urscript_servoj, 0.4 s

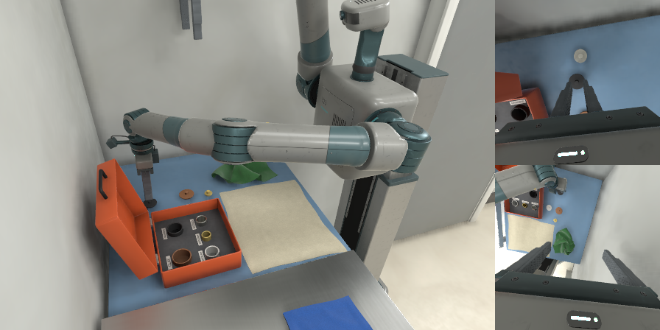R joints 166 -17 146 82 22 95 146, 503 -280 513, 0 0 -100, 9 -100 0, 128. L joints 97 -7 -108 52 -75 78 -122, 715 -107 50, 5 0 -100, 0 -100 0, 26. Torso joints 656. Base. Camera 673 789 749, -26 -78 -57, -95 31 2
servoj([2.8914, -0.3025, 2.5557, 1.4280, 0.3906, 1.6516, 2.5524]) # right
rq_move(0) # right
servoj([1.6939, -0.1265, -1.8856, 0.9136, -1.3172, 1.3608, -2.1349]) # left
rq_move(202) # left
set_torso([0.656])
set_base([0.000, 0.000, 0.0000])

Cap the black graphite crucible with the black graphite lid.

servoj([1.6672, -0.1302, -1.8964, 0.9052, -1.3310, 1.3400, -2.1368]) # left
set_base([0.000, 0.000, -0.0003])
